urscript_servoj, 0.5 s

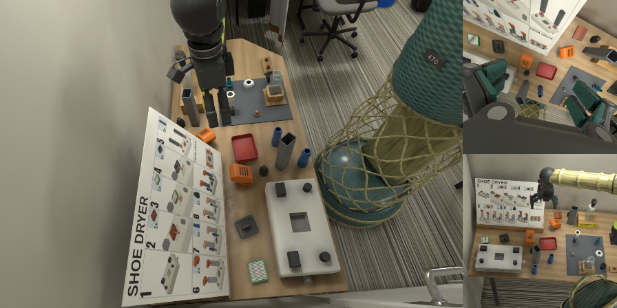R joints 128 23 49 91 -53 -69 59, 800 -70 323, 0 3 -100, -18 -98 -3, 112. Torso joints 671. Base. Camera 878 317 754, -13 -49 -86, -93 36 -7
servoj([2.2261, 0.4021, 0.8638, 1.5823, -0.9207, -1.2035, 1.0237])
rq_move(0)
set_torso([0.671])
set_base([0.000, 0.000, 0.0000])

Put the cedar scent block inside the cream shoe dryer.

servoj([2.1750, 0.4621, 0.8920, 1.5580, -1.0053, -1.2432, 1.0516])
